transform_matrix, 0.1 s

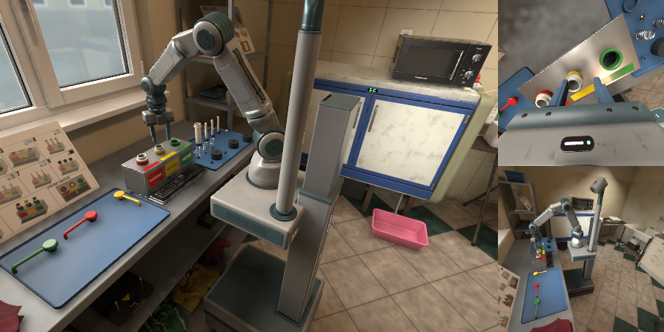R 517 94 988, 0 0 -100, -42 -91 0, 48. Base. Camera -289 777 1483, 41 -74 -52, -86 -51 5
matrix: 0.908 -0.419 0.003 0.517 -0.419 -0.908 0.000 0.094 0.003 -0.001 -1.000 0.988; gripper: 0.048
base: 0.000 0.000 0.000

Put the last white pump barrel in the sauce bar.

matrix: 0.938 -0.347 0.003 0.529 -0.347 -0.938 0.000 0.045 0.003 -0.001 -1.000 0.992
